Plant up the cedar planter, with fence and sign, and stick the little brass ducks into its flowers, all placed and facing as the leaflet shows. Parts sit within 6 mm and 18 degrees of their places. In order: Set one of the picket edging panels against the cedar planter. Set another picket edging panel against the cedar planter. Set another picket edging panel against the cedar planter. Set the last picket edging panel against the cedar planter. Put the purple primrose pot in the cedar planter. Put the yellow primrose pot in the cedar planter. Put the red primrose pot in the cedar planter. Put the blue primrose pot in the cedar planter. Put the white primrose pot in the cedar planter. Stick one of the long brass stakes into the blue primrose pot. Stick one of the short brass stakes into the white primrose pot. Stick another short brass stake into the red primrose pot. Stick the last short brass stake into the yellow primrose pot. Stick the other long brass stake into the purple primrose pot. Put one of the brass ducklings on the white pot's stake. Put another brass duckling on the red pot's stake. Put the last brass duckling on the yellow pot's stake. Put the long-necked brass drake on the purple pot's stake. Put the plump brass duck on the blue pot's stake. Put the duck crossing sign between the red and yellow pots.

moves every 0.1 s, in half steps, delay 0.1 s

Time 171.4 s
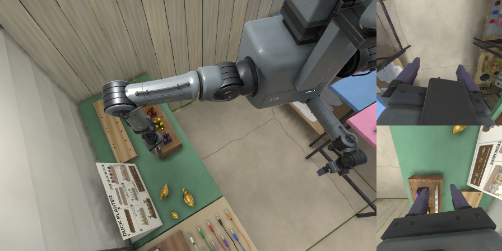C562 R440775357500600500424500435054e437631347 L667784328500600500402500480094e632716410

R526536405501494501500
R527536404500494500500
R527536404500494500500
R529534405500494500500
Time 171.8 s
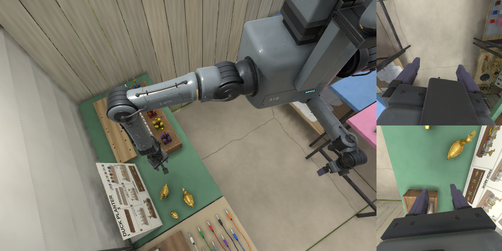C562 R446783335500600500428500431054e438640346 L667784328500600500402500480094e632716410

R529534405500494500500
R527536406500494500500
R527536406500494500500e521562470
R529536405500492500500
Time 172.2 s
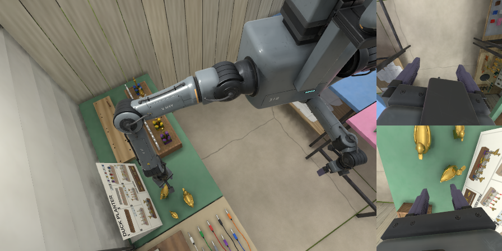C562 R452791314500600500431500428054e441654341 L667784328500600500402500480094e632716410

R529536402499492501500
R527540409501494501500
R527544409500494500500
R524546412500494500500
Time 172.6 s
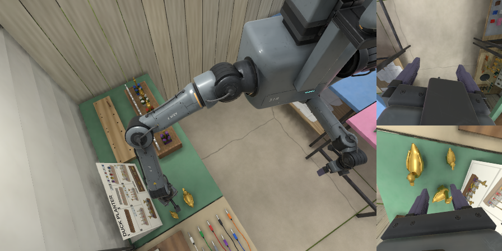C562 R458800293500600501435500424054e450669332 L667784328500600500402500480094e632716410

R522546421
R519540440499496501500
R510532470
R500524492
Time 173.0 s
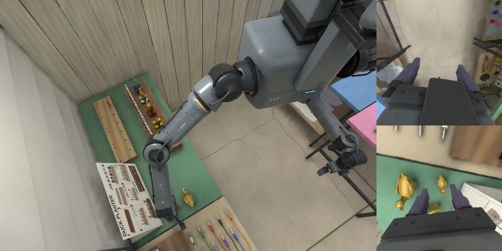C562 R462809278500600500438500422054e462681323 L668784328500600500402500480094e632716410

R497514497
R500506497
hold
hold
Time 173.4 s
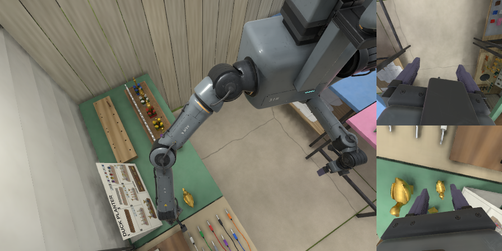C562 R462812277500600500438500422054e464683322 L667784328500600500402500480094e632716410

hold
R487514507
R478530514500498500500
R480546514
